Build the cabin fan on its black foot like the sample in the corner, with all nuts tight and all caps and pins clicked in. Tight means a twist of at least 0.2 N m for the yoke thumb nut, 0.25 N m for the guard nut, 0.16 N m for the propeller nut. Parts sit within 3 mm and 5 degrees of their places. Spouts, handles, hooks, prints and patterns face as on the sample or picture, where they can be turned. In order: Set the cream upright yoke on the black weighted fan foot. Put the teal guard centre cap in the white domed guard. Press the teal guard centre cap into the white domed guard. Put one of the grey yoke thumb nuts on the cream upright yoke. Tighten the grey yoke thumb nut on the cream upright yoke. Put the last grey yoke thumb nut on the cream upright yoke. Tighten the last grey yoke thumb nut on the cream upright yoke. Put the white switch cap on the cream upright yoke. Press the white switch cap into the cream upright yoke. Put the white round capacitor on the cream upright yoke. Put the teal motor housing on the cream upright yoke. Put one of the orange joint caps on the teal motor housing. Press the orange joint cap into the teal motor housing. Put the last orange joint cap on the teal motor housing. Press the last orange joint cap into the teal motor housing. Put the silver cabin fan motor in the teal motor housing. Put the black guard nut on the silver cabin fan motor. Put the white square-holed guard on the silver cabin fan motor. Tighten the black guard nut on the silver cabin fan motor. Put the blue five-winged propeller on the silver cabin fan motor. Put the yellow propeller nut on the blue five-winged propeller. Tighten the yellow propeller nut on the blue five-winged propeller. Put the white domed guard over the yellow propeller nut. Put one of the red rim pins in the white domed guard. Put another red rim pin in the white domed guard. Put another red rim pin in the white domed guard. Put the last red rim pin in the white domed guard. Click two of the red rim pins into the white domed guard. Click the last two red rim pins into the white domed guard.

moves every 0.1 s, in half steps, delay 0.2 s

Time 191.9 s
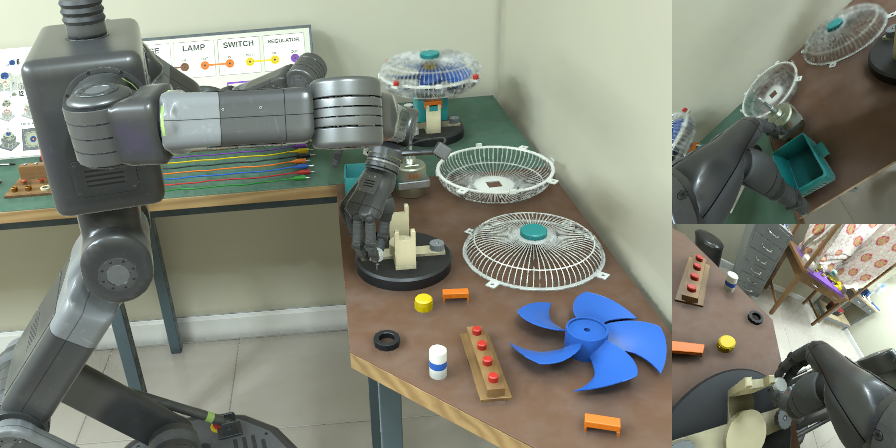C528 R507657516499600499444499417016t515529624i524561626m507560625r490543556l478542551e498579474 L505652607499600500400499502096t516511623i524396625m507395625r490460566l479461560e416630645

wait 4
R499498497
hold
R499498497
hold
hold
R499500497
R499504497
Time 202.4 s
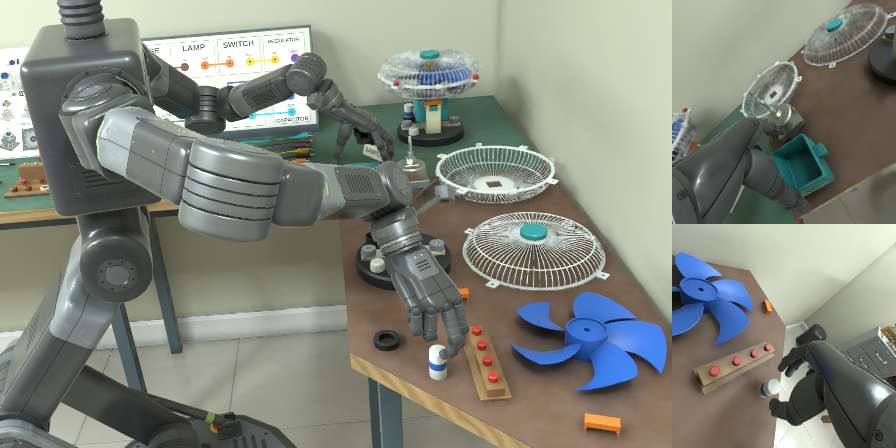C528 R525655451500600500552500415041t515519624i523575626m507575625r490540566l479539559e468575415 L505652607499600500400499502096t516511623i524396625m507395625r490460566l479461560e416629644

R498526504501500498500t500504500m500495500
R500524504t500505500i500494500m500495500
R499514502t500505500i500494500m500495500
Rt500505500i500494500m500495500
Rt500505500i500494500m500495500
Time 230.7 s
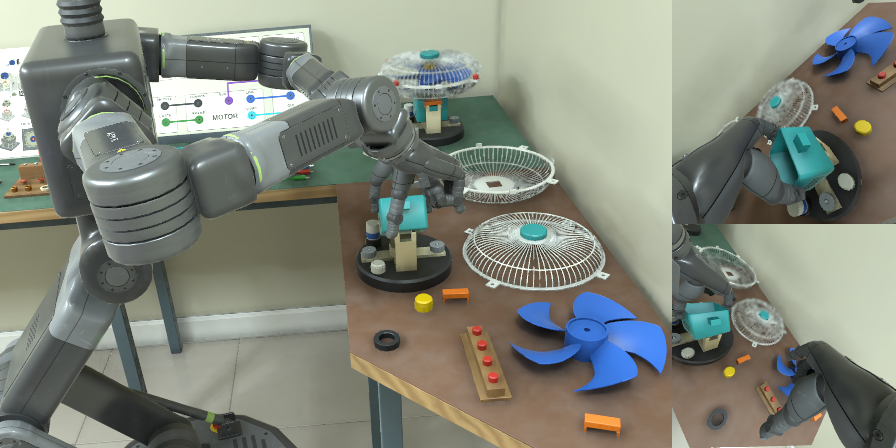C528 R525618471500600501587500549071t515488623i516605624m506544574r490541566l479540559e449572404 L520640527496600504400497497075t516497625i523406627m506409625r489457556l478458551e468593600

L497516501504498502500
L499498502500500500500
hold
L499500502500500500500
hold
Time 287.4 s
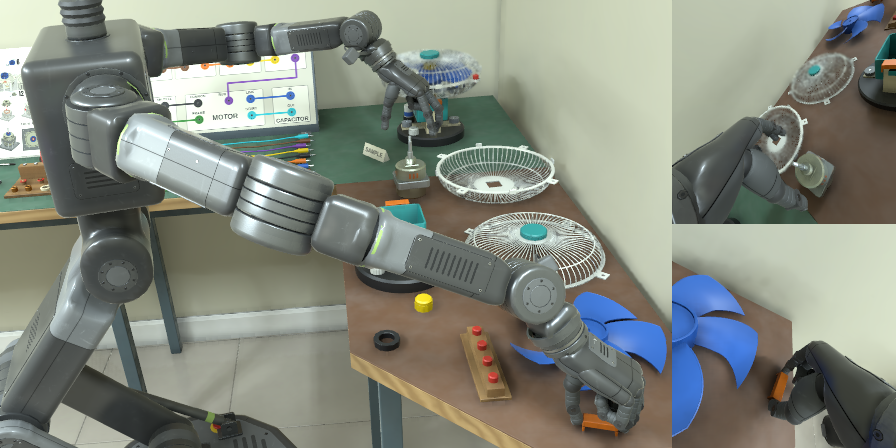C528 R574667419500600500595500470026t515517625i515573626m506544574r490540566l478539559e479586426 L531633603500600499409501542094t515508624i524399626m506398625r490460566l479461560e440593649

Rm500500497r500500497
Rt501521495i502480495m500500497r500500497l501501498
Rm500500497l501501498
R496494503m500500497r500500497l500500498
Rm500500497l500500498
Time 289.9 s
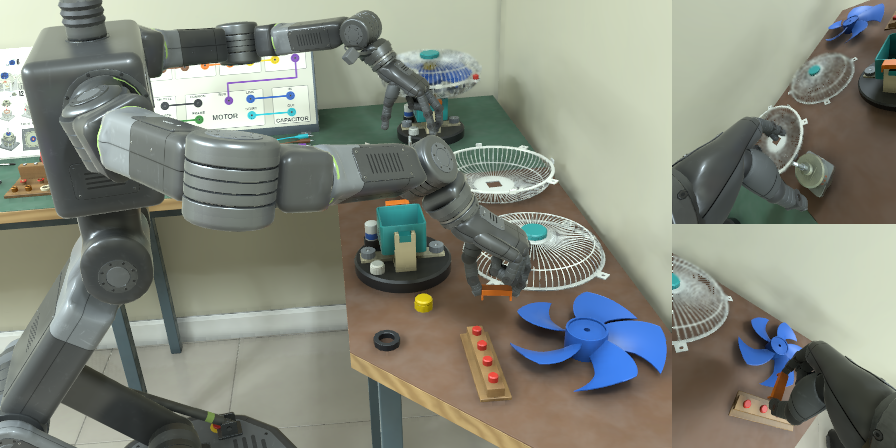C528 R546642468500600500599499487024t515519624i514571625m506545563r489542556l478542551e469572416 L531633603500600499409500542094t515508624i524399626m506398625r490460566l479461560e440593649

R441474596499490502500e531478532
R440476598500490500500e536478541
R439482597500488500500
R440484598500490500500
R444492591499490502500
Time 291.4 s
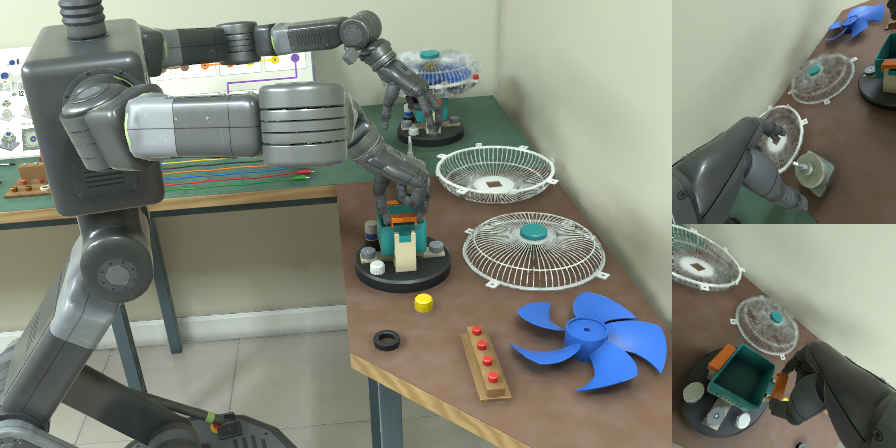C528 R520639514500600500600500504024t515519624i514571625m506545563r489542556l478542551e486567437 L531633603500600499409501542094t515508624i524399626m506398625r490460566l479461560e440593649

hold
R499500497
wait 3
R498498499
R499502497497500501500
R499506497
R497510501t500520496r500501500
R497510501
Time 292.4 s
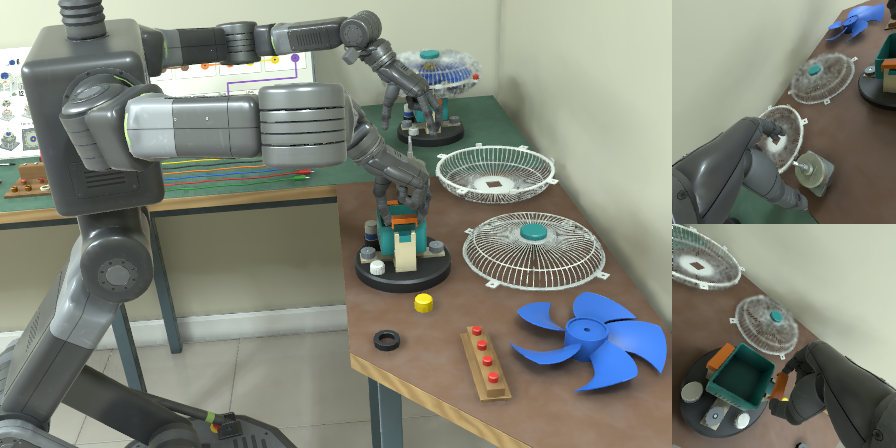C528 R520640513499600499600501504024t515519624i514571625m506545563r489542556l478542551e486568437 L531633603500600499409501542094t515508624i524399626m506398625r490460566l479461560e440593649

R497510501e503498504
R499510502
R499508502
R497510501
R497508501
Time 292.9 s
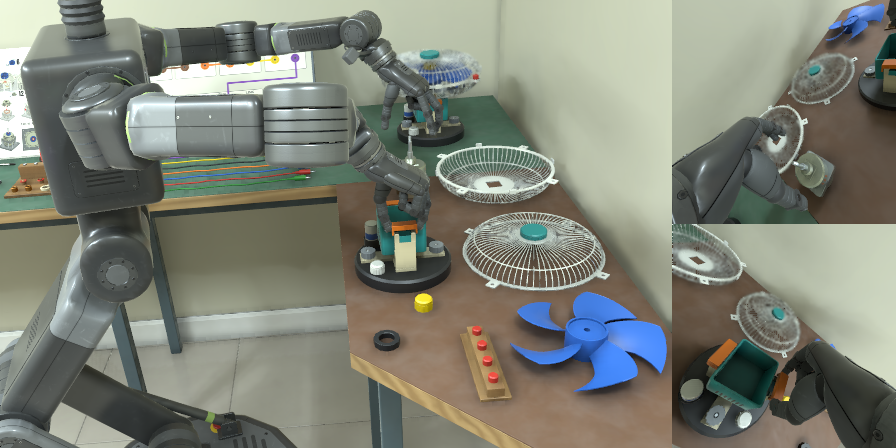C528 R520643514499600499600501504024t514519624i514571625m506545563r490543556l478542551e487568438 L531633603500600499409501542094t515508624i524399626m506398625r490460566l479461560e440593649

hold
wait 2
Rt501511498i502488498
R498498499t500501500i500499500
Rt500499500i500501500
Rt500498500i500501500
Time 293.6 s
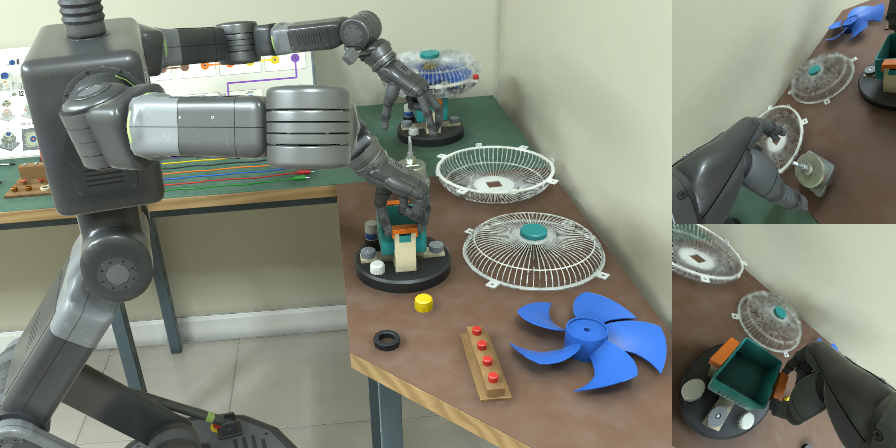C528 R520644514499600499600501504025t514519624i515572626m506545563r490543556l478542551e487569439 L531633603500600499409501542094t515508624i524399626m506398625r490460566l479461560e440593649

Rt500498500i500501500
Rt500498500i500502500
Rt500493500i500509500m500499504r500499502l500499501
Rt500493500i500510500m500498507r500500504l501498505
R498496499m500498507r500499504l500499504
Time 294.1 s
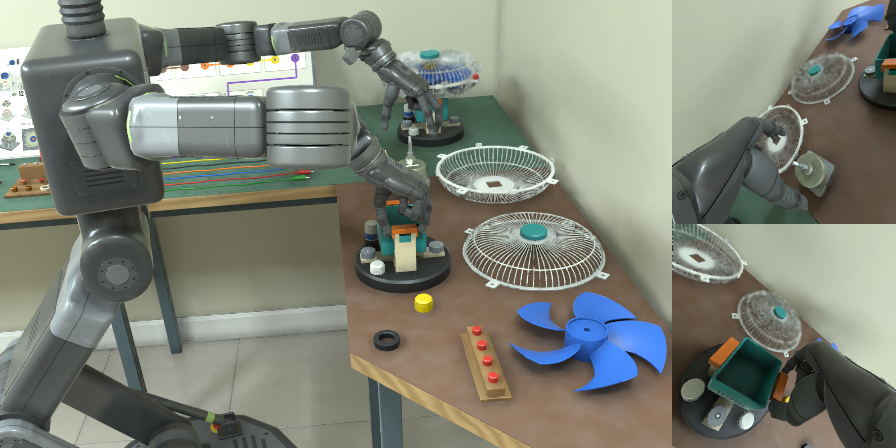C528 R520644514499600499600501504031t514514624i514577626m506545564r490543557l478542551e487569439 L531633603500600499409501542094t515508624i524399626m506398625r490460566l479461560e440593649

Rt501498500m500500506r501497504l501498504
Ri501501500m500501504r500498504l501498503
Rm500501503r500499505l501499503
hold
Rl500500501
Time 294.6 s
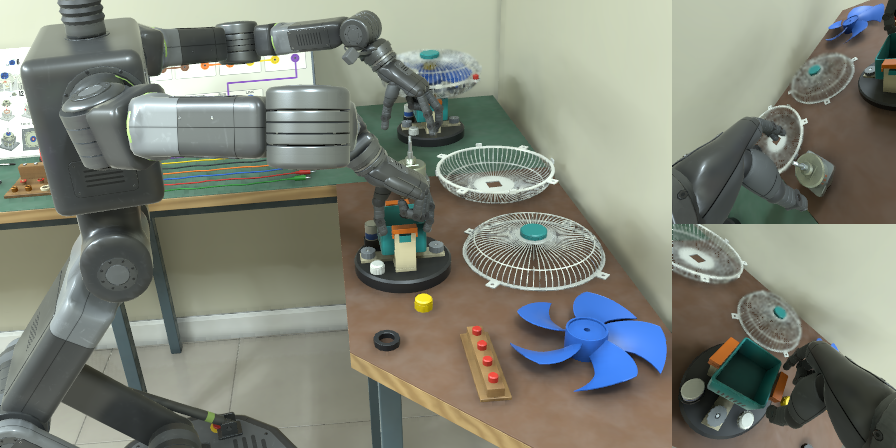C528 R520644514499600499600501504040t515509624i515584626m506544573r490540564l479538558e487569439 L531633603500600499409501542094t515508624i524399626m506398625r490460566l479461560e440593649

R498494499l500500501
R498482499
R509474500
R532474502
R545484504501500498500
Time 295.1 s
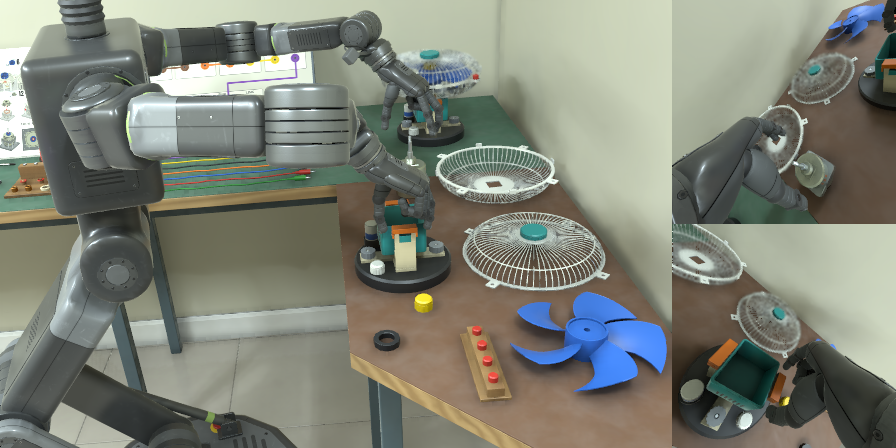C528 R521641514499600499600501504040t515509624i515584626m506544574r490540566l478539559e487568438 L531633603500600499409501542094t515508624i524399626m506398625r490460566l479461560e440593649

R539500503
R524512500
R509516500
R500518500
R496524498t500503500
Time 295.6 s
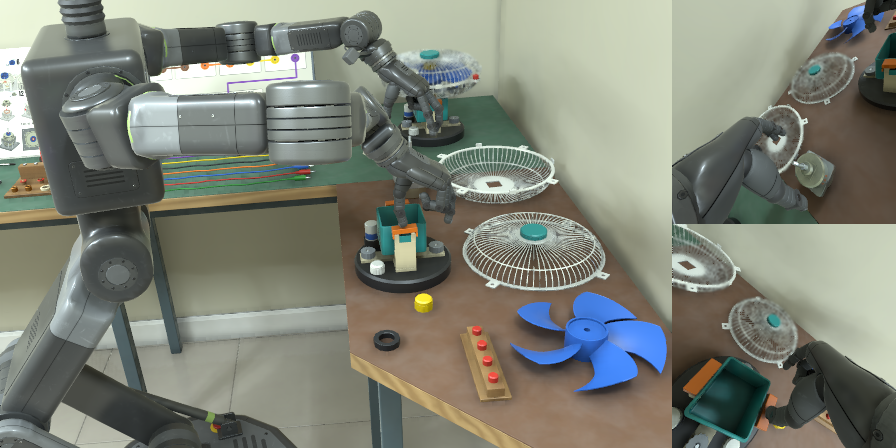C528 R530641515500600499600500504042t515507624i515584626m506544574r490540566l478539559e488568440 L531633603500600499409501542094t515508624i524399626m506398625r490460566l479461560e440593649

R497528496500500500500
Rt502504501
Rt503505501
Rt503506501
Rt504507501
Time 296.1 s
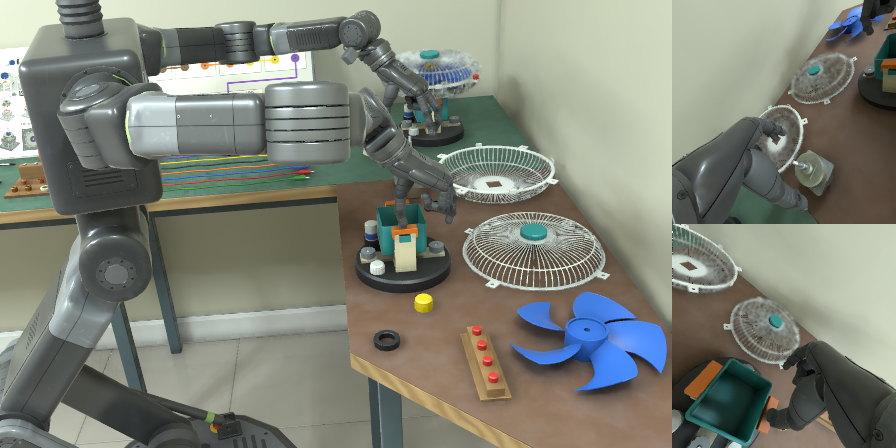C528 R530642515498600500600502505043t513506624i515584626m506544574r490540566l478539559e488568440 L531633603500600499409501542094t515508624i524399626m506398625r490460566l479461560e440593649

Lt500496500i500502500m500503500
R494514493t504508501 L501508498t500494500i500505500m500505500
R494502493 L501520498t500494500m500505500
R495490491t504507501 L501544498t500494500i500504500m500505500
R493478486 L501564498t500494500i500504500m500505500
R489474481t500501500 L499576497502500501500t500494500i500504500m500505500
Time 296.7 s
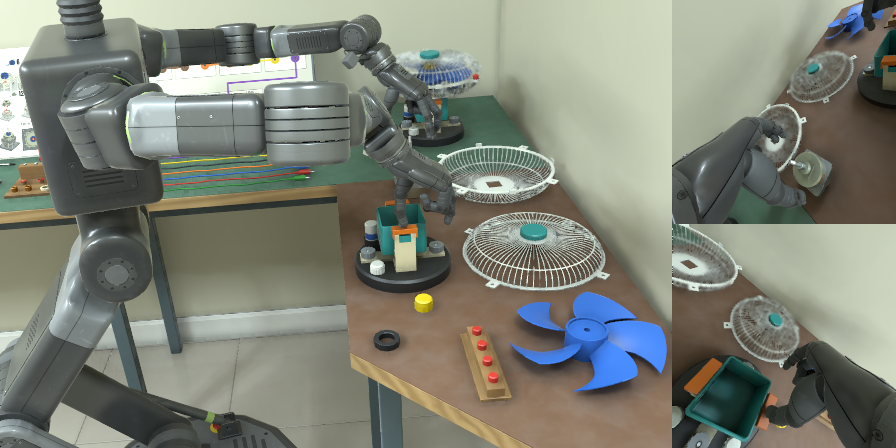C528 R529641514498600500600502505037t517512625i515584626m506544574r490540566l478539559e487568439 L531638603500600499409501542081t515500624i524404626m506404625r490460566l479461560e440595649

R485480480t498496500 L497572496502498501500t500494500i500504500m500505500
R490490484 L498556499t500494500i500504500m500505500
L498536499t500495500i500504500m500505500
L499518502t500495500i500504500m500505500
Rt499499499 Lt499500500i500504500m500505500
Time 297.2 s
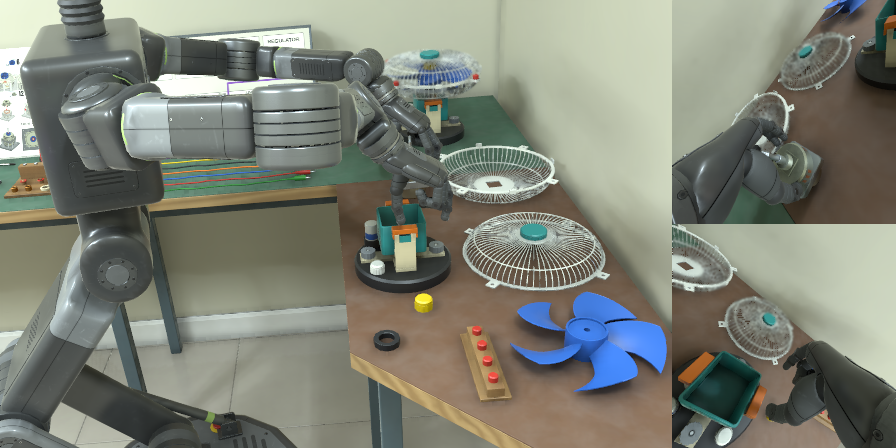C528 R527637510500600500600500504039t516510625i515584626m506544574r490540566l478539559e485567435 L531654603499600500409499542066t515492624i524411626m506412625r490460566l479461560e439603646

Lt500501500i500504500m500505500
Li500504500m501500500
Li500504500
Lt500492500i500502500m500504500
Lt502472497i499511499m500514498r500500498l500499498
Lt504455489i498521497m499522495r500500497l501500497
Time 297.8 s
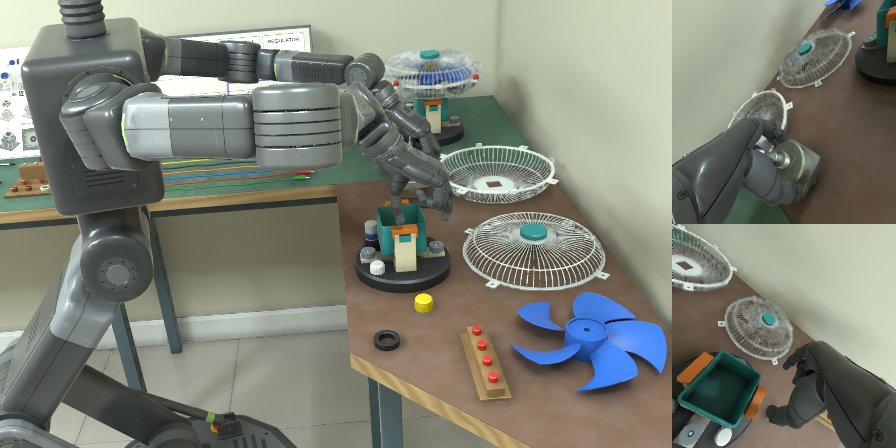C528 R528637510500600500600500504040t515509624i515584626m506544574r490540566l478539559e485567435 L531655603500600500409500542062t515492624i524416626m506415625r490460566l479461560e439603646

Lt504450485i498525496m499525493r500500497l501500497
Rt500499500i500501500m500500501 Lt504450484i498527495m499526492r500500497l501500497
Rt500495501i501506501m499500510 Lm500527492r500500497
Rt500488501i504513501m498510531 Lr500500497l500500498
Rt500483499i506515499m499538546 Lr500500497l500500498
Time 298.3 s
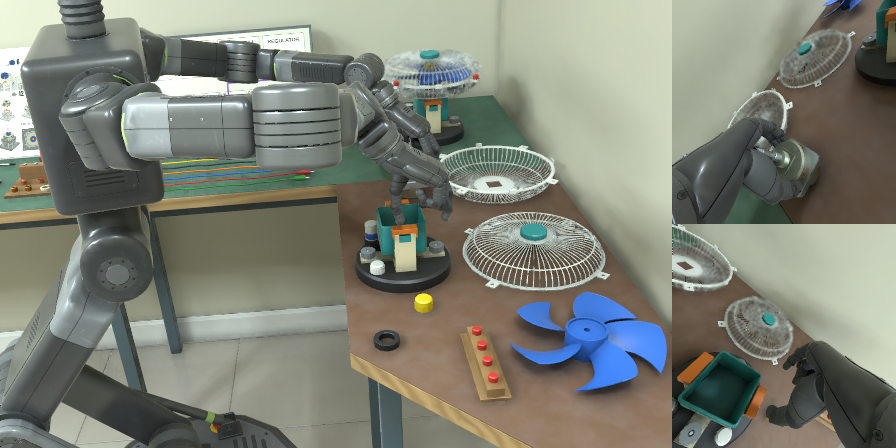C528 R528637510500600500600500504042t515508624i515587626m506543577r490540566l478539559e485567435 L531655603500600500409499542057t515489624i524416625m506417625r490460561l479461555e439603646

Rt500484498i507514497m500553538
Rm502545518 Lt505451483r500499498l500499498
Rm502529503
Rm501513499
Lr499499499l500499499
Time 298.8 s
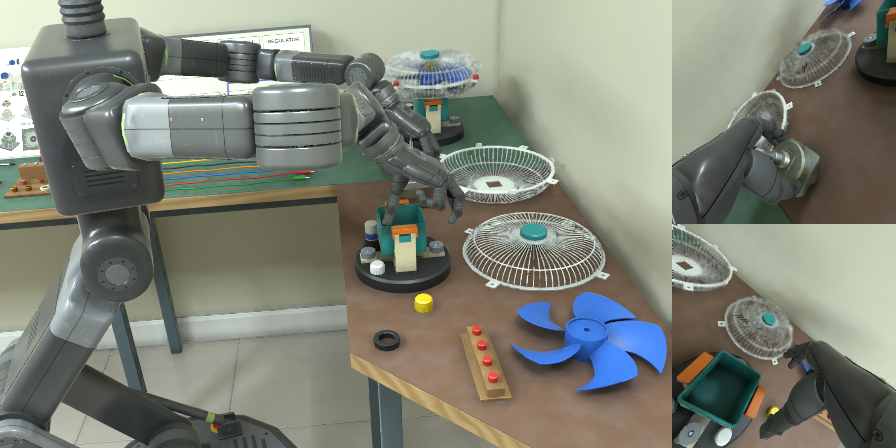C528 R528637510500600500600500504096t515488623i524606624m506600626r490540566l478539559e485567435 L532655603499600500409499542057t515489624i524416625m506416625r491459558l479460552e439603646

hold
hold
Lr500499499l500499499
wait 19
R493502492500496500500t500508501i500491501m500496500 L498486499
R489508481500492500500t500514501i500486501m500490500 L496472494
R480518462500484500500t500515501i500485501m500488500 L495448473
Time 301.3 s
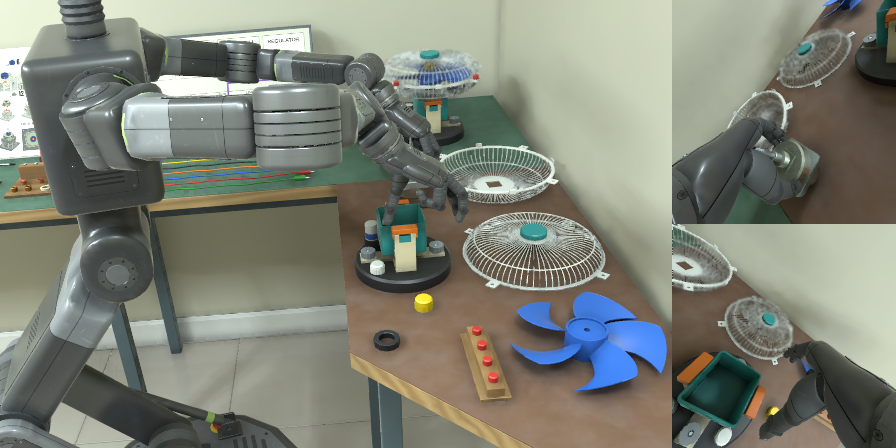C528 R527638510500600500600500505096t515490623i524603625m506605625r490540566l478539559e484567434 L531655603499600500409499542057t515489624i524416625m506417625r490458556l478458551e439603646

R471526444501474498500t500513500i500487500m500488500 L494426448
R464534427500468500500t500506500i500494500m500488500 L491416425501502498500t506451483i497528495r500499500e527466490
R463540420500466500500t500506500i500495500m500494500e426522418 L489422411e535468481
R463542420502464501500m500495500e415530422 L487430405500502500500e539474474
R463542423502464501500t500506500i500497500m500498500e410536429 L487438405e540476468
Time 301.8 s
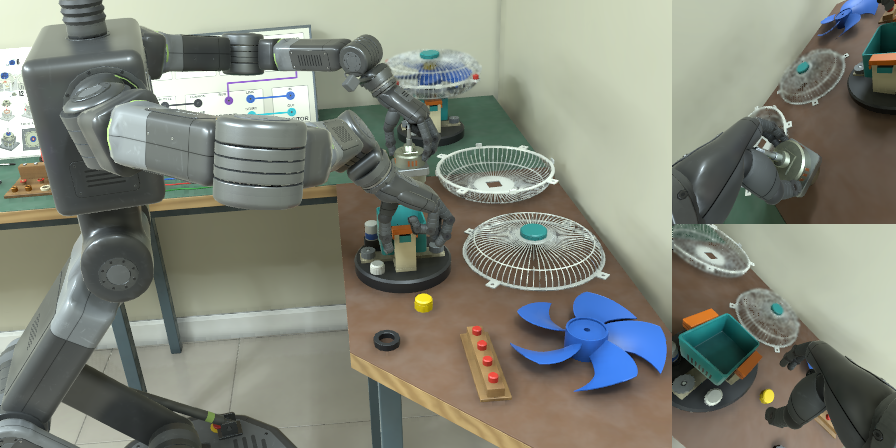C528 R520646495500600499596500528063t515508624i524585625m506587625r490540566l478539559e470572417 L529640589500600501409499542057t516489625i523416625m506417625r490457556l478458551e444597645

R463546423500464500500t501519498i499490500m500491499r500500498l501501499e410534437 L488442404500502500500e542476462
R464546426500464500500t500503500i500498500m500498500r500501500l500500501e417528452 L486446403500502500500e546474455
R467546434500466500500t500494500i500503500r500500501l500500501 L485450402e545476451
R473542445499470497500r500500501 L485450400498502499500e543478447
R482534467499478497500 L484456397498504499500e544478439
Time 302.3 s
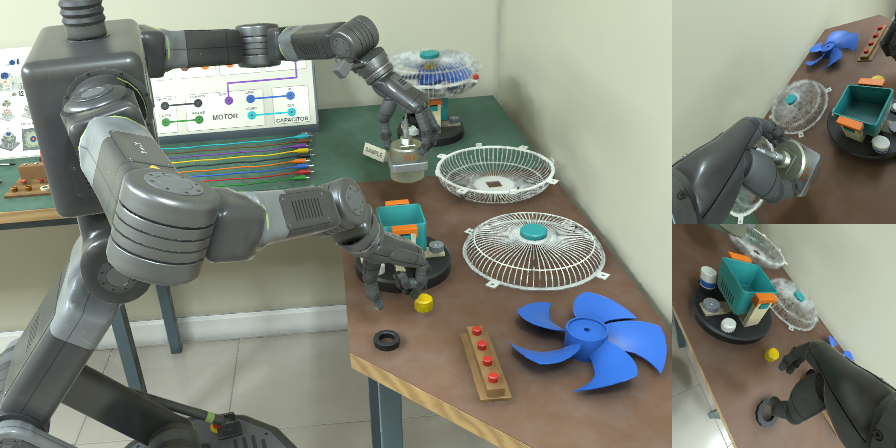C528 R511658476499600500582500557051t515516624i523581625m506582625r490540566l478539559e448580403 L525627563499600501410499544057t516489625i523416626m506417625r490457556l478458551e455591634

R490524484500486500500 L485460396e542480434
R494512493 L485470396500502500500e541480427
L484480397e538482425
L486502414500502500500t503450483m500526492
L488522437
